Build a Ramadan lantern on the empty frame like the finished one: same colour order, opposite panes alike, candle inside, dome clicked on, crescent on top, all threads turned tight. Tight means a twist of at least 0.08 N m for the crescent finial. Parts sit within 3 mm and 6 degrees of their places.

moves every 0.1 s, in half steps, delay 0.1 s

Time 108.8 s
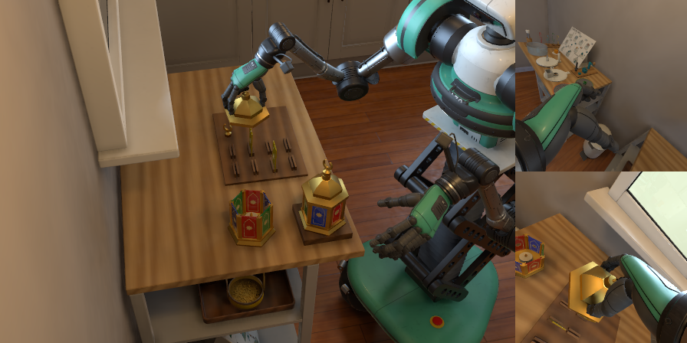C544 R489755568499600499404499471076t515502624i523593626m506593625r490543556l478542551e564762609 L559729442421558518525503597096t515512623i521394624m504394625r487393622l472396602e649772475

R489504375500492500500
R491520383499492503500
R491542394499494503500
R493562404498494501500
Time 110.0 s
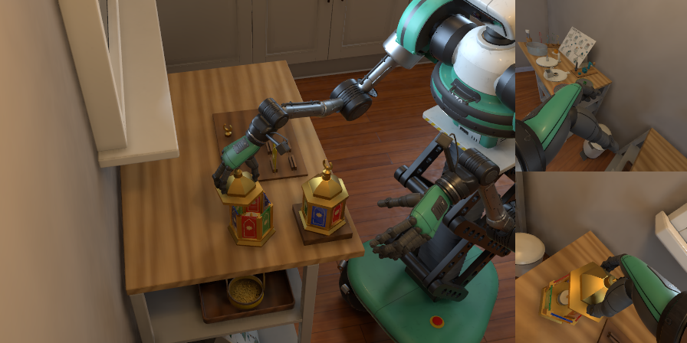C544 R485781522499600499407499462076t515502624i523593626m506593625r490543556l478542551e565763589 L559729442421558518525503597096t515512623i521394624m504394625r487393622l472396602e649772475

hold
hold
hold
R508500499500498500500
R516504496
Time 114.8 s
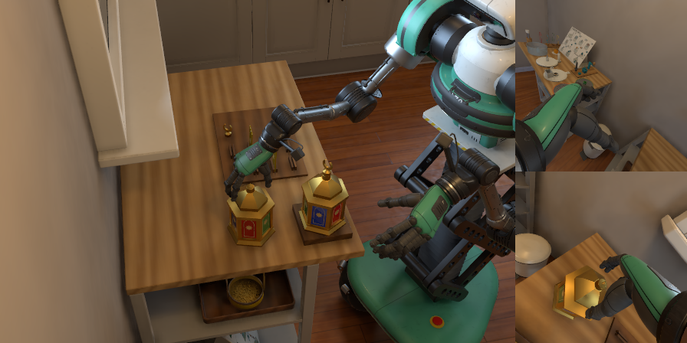C544 R492781521497600498409496458094t514493624i524602625m506601626r490541559l478540554e568766592 L559729442421558519525503597096t515512623i521394624m504394625r487393622l472396602e649772475

R483472574501492497500t501511500
R480494597499488498500t500508499i500491499m500489499
R476508614499486498500t500509500i500489500m500488500
R473520624499484498500t500512500i500488500m500488500
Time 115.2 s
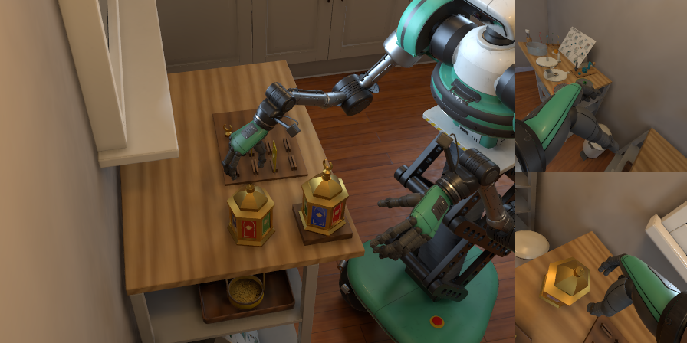C544 R489777538497600498413497452065t515507624i524587625m506586625r490540566l479539559e568766605 L559729442421558519525503597096t515512623i521394624m504394625r487393622l472396602e649772475

R472522626499484498500t500511500i500489500m500490500
R474528625499484498500t500508500i500495500
R474530625499486498500t500503500i500496500m500497500
R474532625499486498500t500498500i500499500m500499500
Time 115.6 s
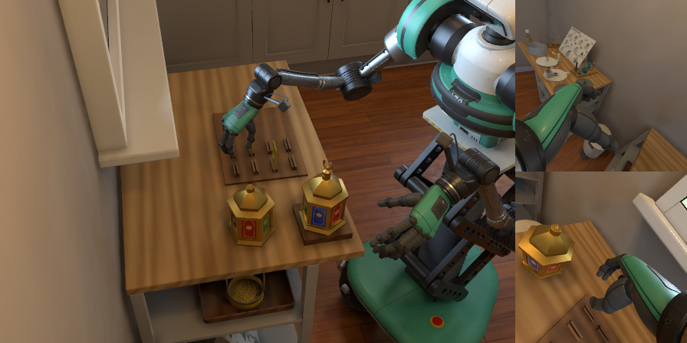C544 R484781561498600498418497443042t515518625i524575625m506575625r490540566l479539559e570765617 L559729442421558519525503597096t515512623i521394624m504394625r487393622l472396602e649772475

R474534625499484498500t500503499i500496499m500497499r500500499
R474536625499484498500t500502500i500499500m500499500r499500500
R474538625499486498500t500505500i500498500m500498500r500500499
R474540621499486498500t499500500i500501500m500501500r500500501
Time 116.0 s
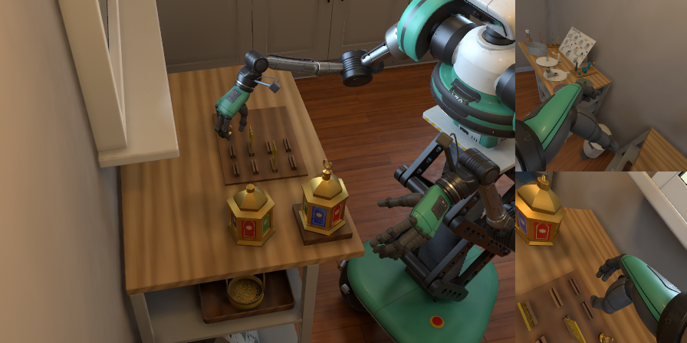C544 R478790590500600497426498433037t515521624i524572625m506572625r490540566l479539559e573760631 L559728442421558519525503597096t515512623i521394624m504394625r487393622l472396602e649772475

R476542616500486500500t500499500i500501500m500501500r500500501
R479544602500488500500r500500501
R485544584500490500500
R488538561500492500500r500500499
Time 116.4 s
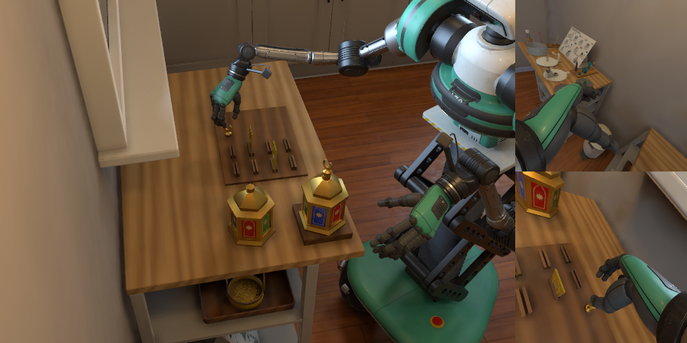C544 R473798611500600497431498427038t515520624i524573625m506573625r490540567l479539559e570757634 L559728442421558519525503597096t515512623i521394624m504394625r487393622l472396602e649772475

R491530541501494502500
R496522521
R499516509
hold
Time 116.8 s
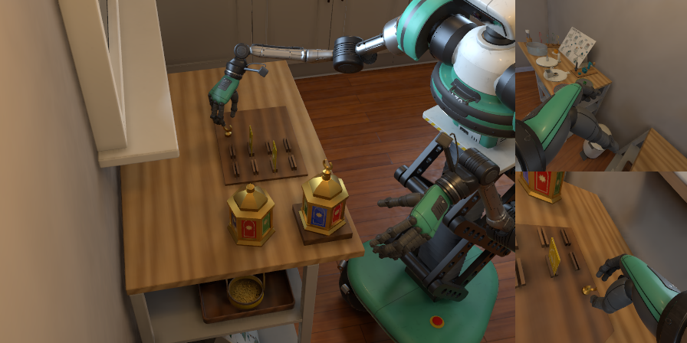C544 R471805621500600497435498424038t515520624i524573625m506573625r490540566l479539559e567754634 L559729442421558518525503597096t515512623i521394624m504394625r487393622l472396602e649772475

R500502500
hold
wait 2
R501508497
R500520496502500499500
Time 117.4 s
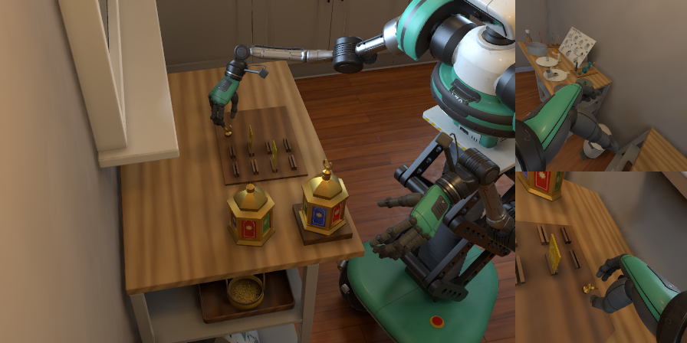C544 R471806621500600497435498424038t515520624i524573625m506573625r490540566l479539559e567754634 L559729442421558518525503597096t515512623i521394624m504394625r487393622l472396602e649772475

R501536493
R501546493
R503550497
R500542500501500502500
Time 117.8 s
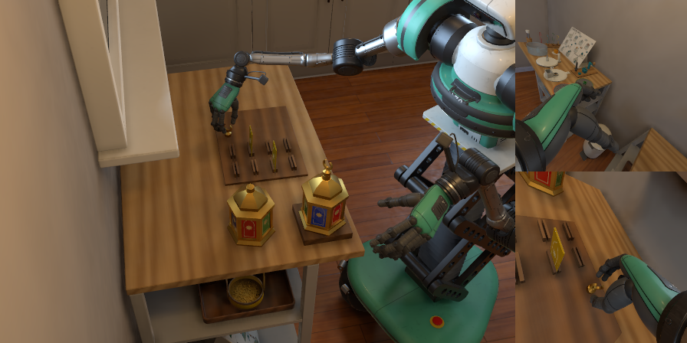C544 R471814619501600498435499424038t515520624i524573625m506573625r490540566l479539559e566755631 L559729442421558518525503597096t515512623i521394624m504394625r487393622l472396602e649772475

R500530500
R500518500
hold
hold
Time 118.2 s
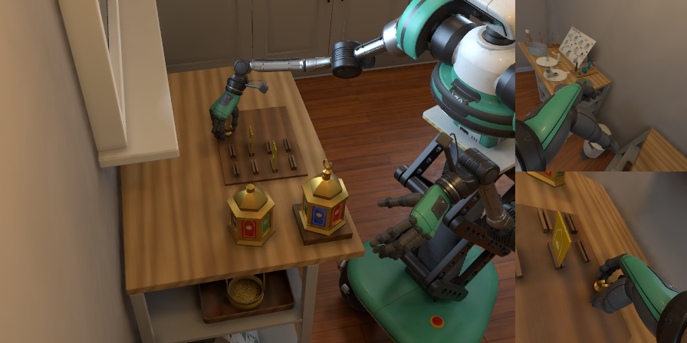C544 R471819619500600498435498424038t515520624i524573625m506573625r490540566l479539559e565755629 L559728442421558518525503597096t515512623i521394624m504394625r487393622l472396602e649772475

hold
R503502501t499500500
R503498501
Rt500505500i500496500m500496500
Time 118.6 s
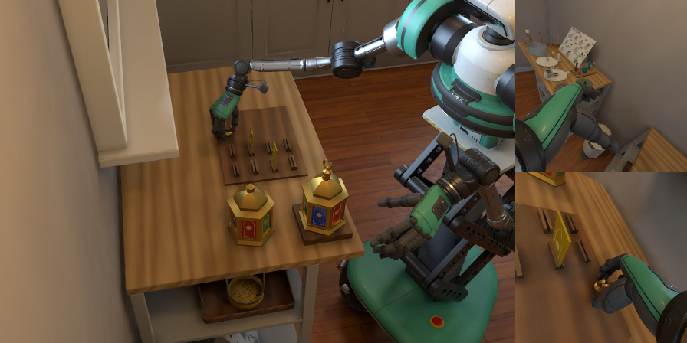C544 R471819619500600498435499424038t515520624i524573625m506573625r490540566l479539559e565755629 L559729442421558518525503597096t515512623i521394624m504394625r487393622l472396602e649772475

R500498500
Rt500505500i500496500m500495500
Rt500504500i500496500m500495500
Rt500504500i500496500m500495500
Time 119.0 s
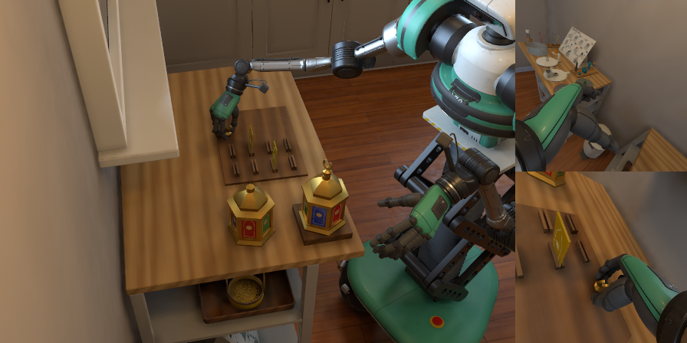C544 R471819619500600498435499424028t515525624i524569625m506568625r490540566l479539559e566756630 L559729442421558518525503597096t515512623i521394624m504394625r487393622l472396602e649772475

Rt500504500i500496500m500495500
Rt500504500i500496500m500495500
Rt500504500i500496500m500495500
Rt500504500i500495500m500495500
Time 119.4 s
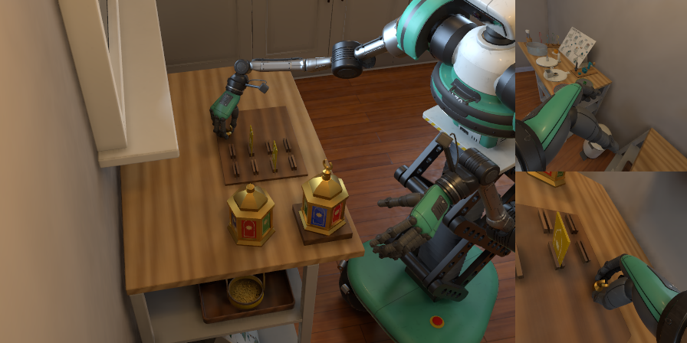C544 R471819619500600498435498424018t515530625i524563625m506562625r490540566l479539559e566756630 L559728442421558518525503597096t515512623i521394624m504394625r487393622l472396602e649772475

Rt500499500i500495500m500501500
Ri500497500m500501500
Rt500507498i499499499m500496498
Rt501513497i499498499m500493498r500500497l500500497
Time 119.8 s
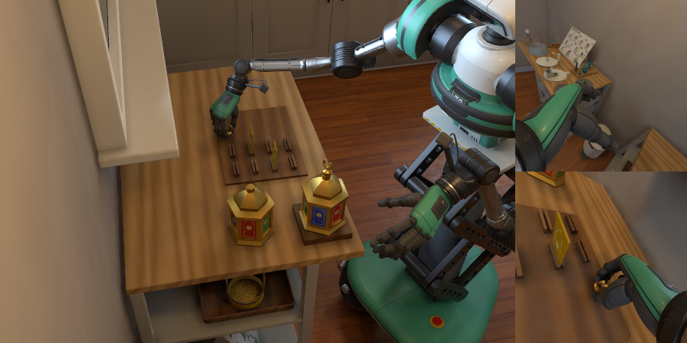C544 R471819619500600498435498424017t515529625i524560626m506561625r490540566l479539559e566756630 L559729442421558518525503597096t515512623i521394624m504394625r487393622l472396602e649772475

Rt501509498i499499499m500496499
Rt501509498i500497499m500496499r500500497
Rt501509498i499496499m499495498r500500497l501501498
Rt500510497i499495498l501501498
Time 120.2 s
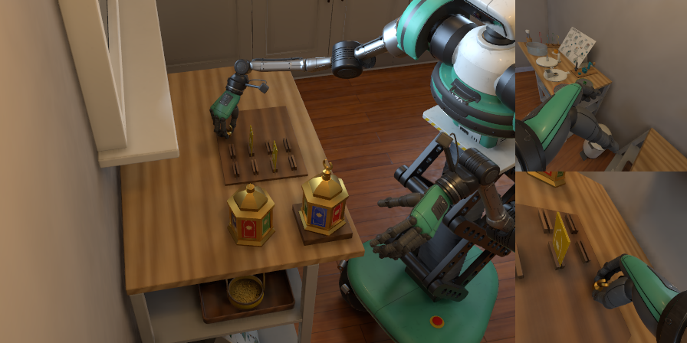C544 R471819619500600498435498424014t516532624i524561625m507561626r490540563l479539556e566756630 L559728442421558518525503597096t515512623i521394624m504394625r487393622l472396602e649772475

Rr500500497l501501498
Rr500500497l500500498
Rl500500498
Rr500501497l500500498
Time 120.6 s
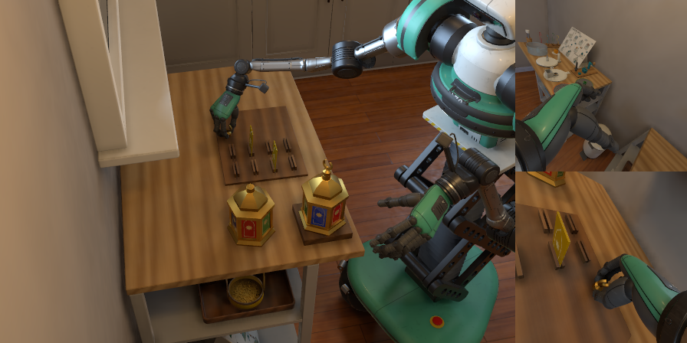C544 R471819619500600498435498424014t515532624i523561625m506561625r490540559l479540553e566756630 L559729442421558518525503597096t515512623i521394624m504394625r487393622l472396602e649772475

R500496500
R500492500
R499480498m500494498r499501499l500501499
R502464495
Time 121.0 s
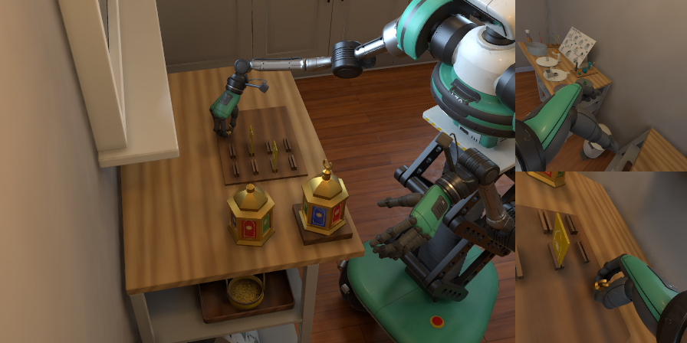C544 R471817619500600498435499424014t515532624i523561625m506560625r490541557l479541552e566756630 L559729442421558518525503597096t515512623i521394624m504394625r487393622l472396602e649772475

R505448485
R507436469500502500500r500502499
R510430450
R514426434500504500500
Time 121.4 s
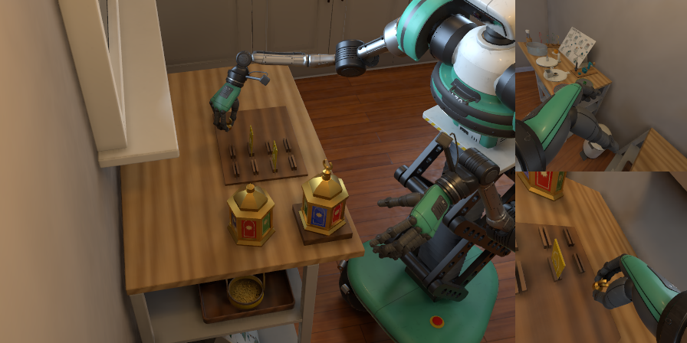C544 R473805613499600498434498425014t515532624i523561625m506560626r490543556l478541551e570757633 L559728442421558518525503597096t515512623i521394624m504394625r487393622l472396602e649772475

R518428417500506500500t501512497i499495499m500494497
R523434404499506498500t501513496i499494498m500493496
R524440395499506498500t501514496e502516478
R525442392500506500500i499493498m500493497
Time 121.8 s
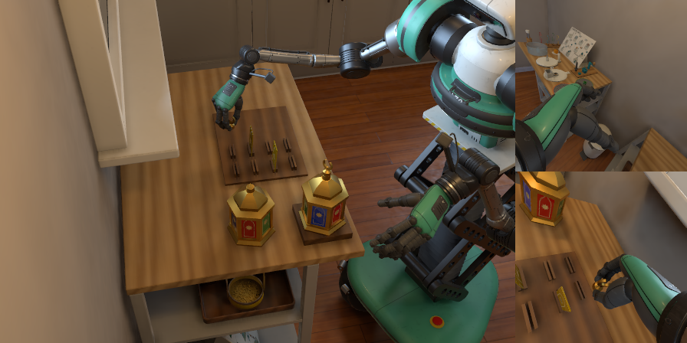C544 R477791594500600499431499428013t515532624i523561625m506560625r490543556l478541551e572760632 L559729442421558518525503597096t515512623i521394624m504394625r487393622l472396602e649772475

R524444391500506500500
R526448390500506500500
R525452388500508500500
R525456388500508500500
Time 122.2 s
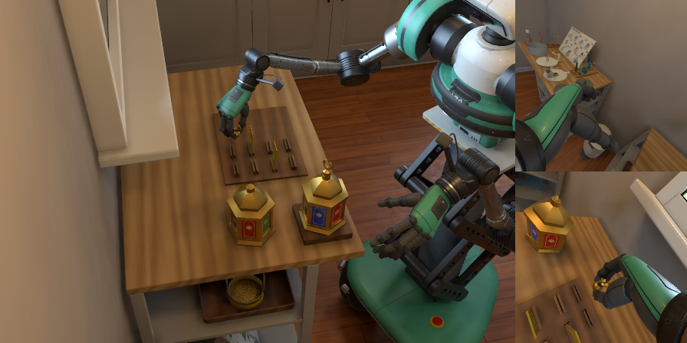C544 R482781574499600499428499431013t515532624i524561625m506560625r490543556l478541551e570761627 L559729442421558518525503597096t515512623i521394624m504394625r487393622l472396602e649772475

R526460385497506499500
R528466385497506499500
R527470383500506500500t501511497i499495499m500494498
R529474382501508502500t501513496i499494498m500493497
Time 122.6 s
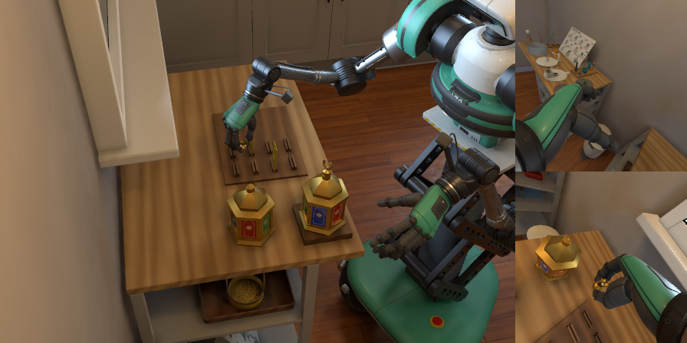C544 R488773547500600498424499435013t515532624i524561625m506560625r490543556l478541551e564762612 L559729442421558518525503597096t515512623i521394624m504394625r487393622l472396602e649772475

R527480387501508502500t501511497
R525488397500506500500t501510497i499495498m500494497
R521494414500504500500t501509498i499496499m500494498
R517500432498504501500
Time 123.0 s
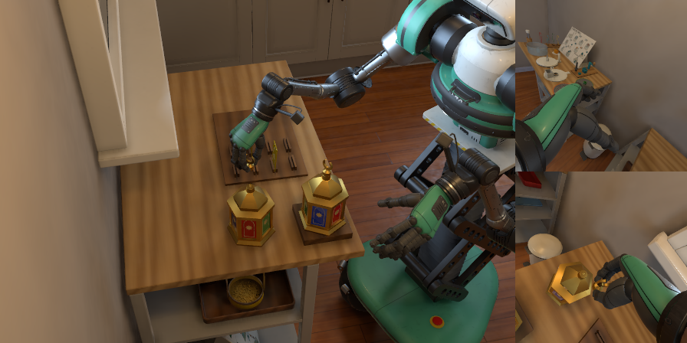C544 R493770525500600499421499438014t515532624i524561625m507560625r490543556l478541551e561761598 L559729442421558518525503597096t515512623i521394624m504394625r487393622l472396602e649772475

R511504454
R506504474
R504504488500500500500
hold
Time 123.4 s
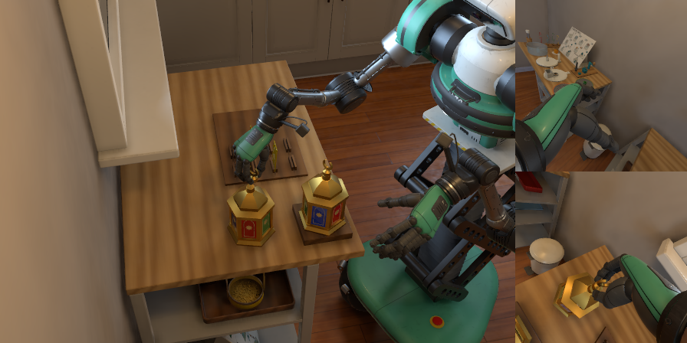C544 R495771518500600498420499439014t515532624i524561625m507560625r490543556l478541551e561760594 L559729442421558518525503597096t515512623i521394624m504394625r487393622l472396602e649772475

hold
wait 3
R497504503500502500500
R493508505
R492512506
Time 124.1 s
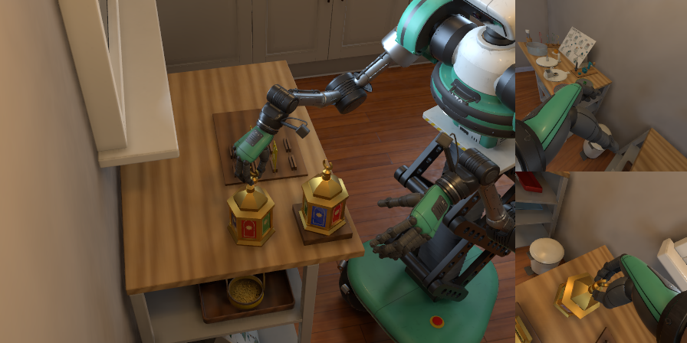C544 R495771519500600498420499440014t515532624i524561625m507560625r490543556l478541551e561761594 L559729442421558518525503597096t515512623i521394624m504394625r487393622l472396602e649772475

R493514505
R495514504
R497512503
R496508502
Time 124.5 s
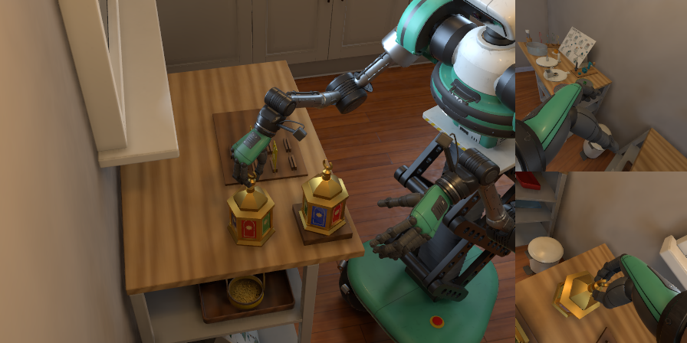C544 R494774519500600498420499440014t515532624i524561625m507560625r490543556l478541551e562761595 L559729442421558518525503597096t515512623i521394624m504394625r487393622l472396602e649772475

R496506502
R496508502t500512496i499495498m499494497
R494508502t500514496
R496510502t501515495i499495498
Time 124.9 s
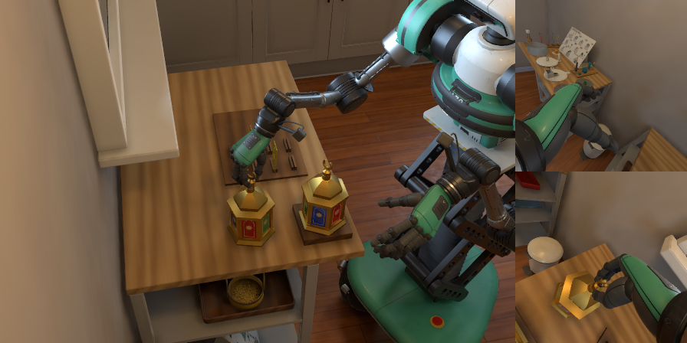C544 R493774520500600498420498440014t515531625i523560625m506559625r490543556l478541551e562761595 L559728442420558518525503597096t515512623i521394624m504394625r487393622l472396602e649772475

R496512502
R500512500
R501504502t499509498i499495499m500496499
Rt499510497
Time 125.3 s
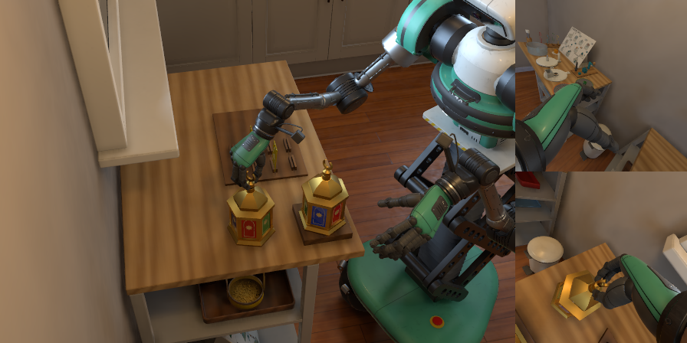C544 R493776519500600498420498440013t516532624i524561625m506559624r490543556l478541551e562762595 L559729442421558518525503597096t515512623i521394624m504394625r487393622l472396602e649772475

Rt500512497i499494498m500495498
Rt500513496i499493498m500493497
hold
R501504502500504500500
R501504502500518500500m500494498
R501504502500538500500
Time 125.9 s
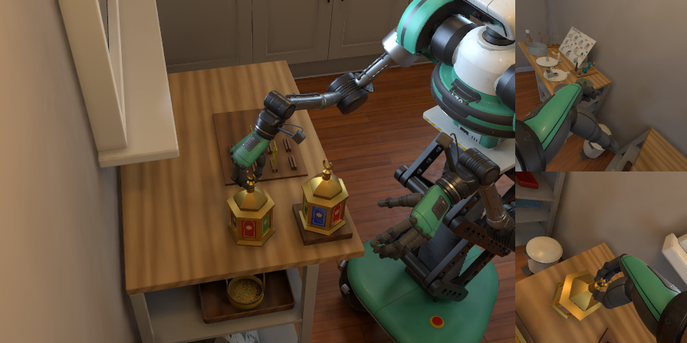C544 R493776519499600497417498444013t515532624i524561625m506559625r490543556l478541551e563762594 L559729442421558518525503597096t515512623i521394624m504394625r487393622l472396602e649772475

R503504501502560499500
R503504501502570499500t500510497i499495498m500495498
R503504501501556502500t500503499i500498499m500498499
R503502501501532502500t500499500i500501500m500501500
